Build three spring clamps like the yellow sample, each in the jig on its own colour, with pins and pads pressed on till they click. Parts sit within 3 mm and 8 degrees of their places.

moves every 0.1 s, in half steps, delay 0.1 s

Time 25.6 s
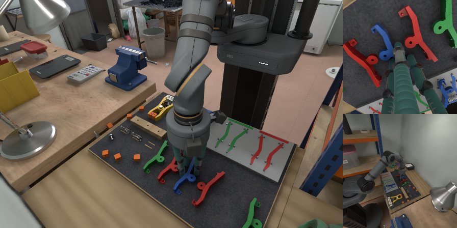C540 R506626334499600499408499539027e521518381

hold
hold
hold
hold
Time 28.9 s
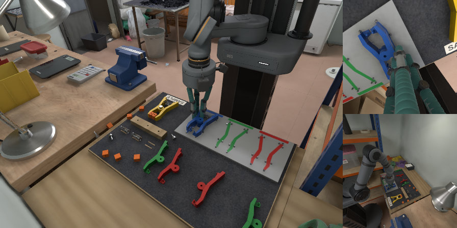C540 R518622388500600499409500541016e525497417

R500510500
R500510500
R500508500
hold
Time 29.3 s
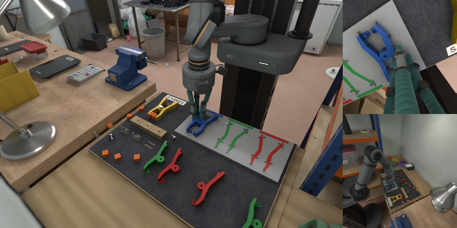C540 R518624388500600499409500541016e525499415

hold
R500500500500500500510
R500500500500500500509
hold
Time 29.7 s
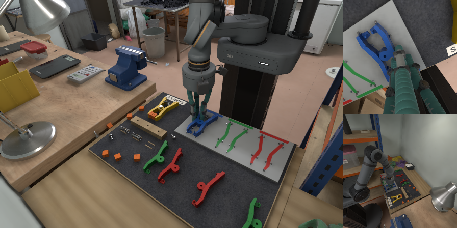C540 R518624388500600499409500541020e525499415

hold
hold
hold
hold
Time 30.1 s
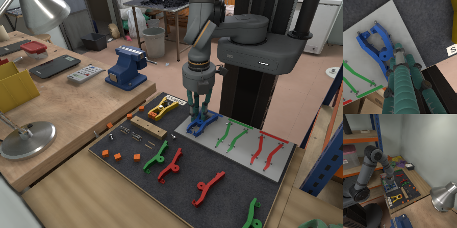C540 R518624388500600499409500541025e525499415

hold
R500488500
R500472500
R500462500
R501462499500504500500
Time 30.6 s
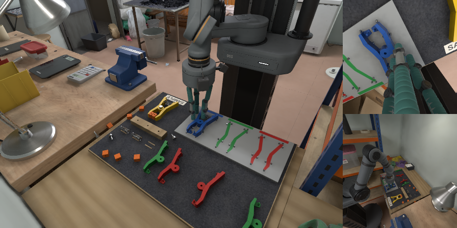C540 R518619388500600499409500541025e526496419

R504474487500524500500
R504488471500548500507
R508496446500564500500
R514496424500572500500
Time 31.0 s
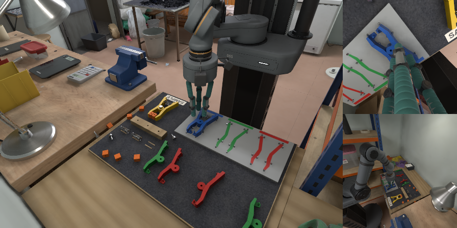C540 R519615381500600499426501567031e527495417

R516496410500574500500
R517498400500576500500
R517500397500574500500
R518502396499572501500
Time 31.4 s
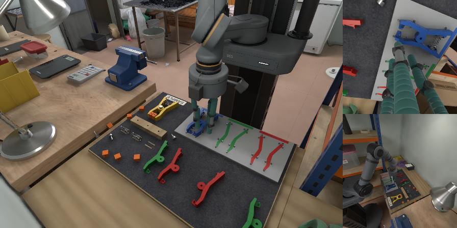C540 R523614361500600500473500596032e529500402

R520502394499572501500
R520502394499570501500
R519502391497570500500
R519504391497570500500
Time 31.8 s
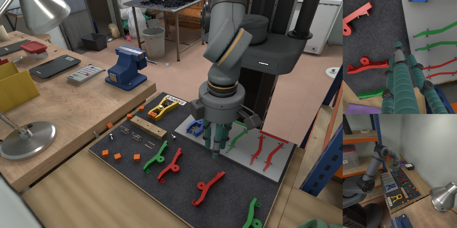C540 R526615340500600500520500598032e532505389

R518506393499568501500
R518506393499568501500e521558425
R520506394497570503500e524564428
R518508396497572503500
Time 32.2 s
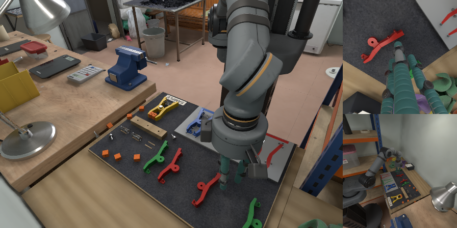C540 R530616317500600501567499574032e536517372

R516512407496568502500
R512514420497562500500
R509514441499548501500
R506514460497530503500
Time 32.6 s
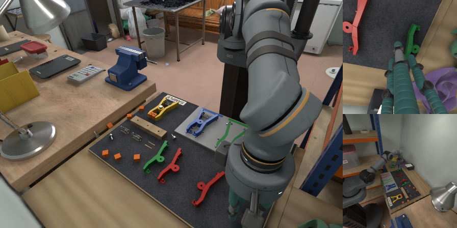C540 R534618298501600501594499533032e542533357

R502508477496514502500
hold
hold
R500500500500500500500
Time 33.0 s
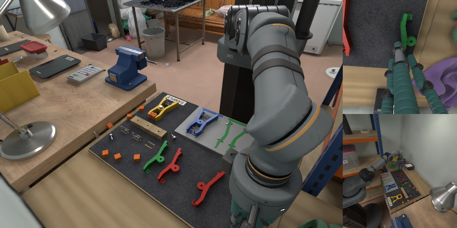C540 R534620295500600499597500524032e545539353

R501500499
hold
hold
R500510503
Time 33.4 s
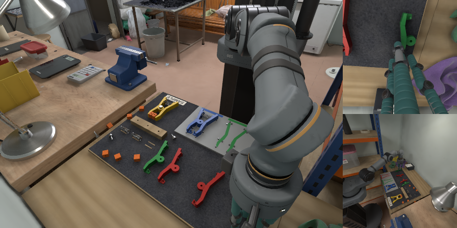C540 R534620294500600499597500524032e545540352

R500518503
R500524503
R500524500
R500518500
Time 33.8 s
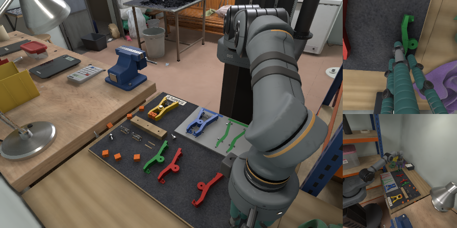C540 R534624295500600500597500524032e544540353

R501508499
hold
hold
R500500500500500500477
hold
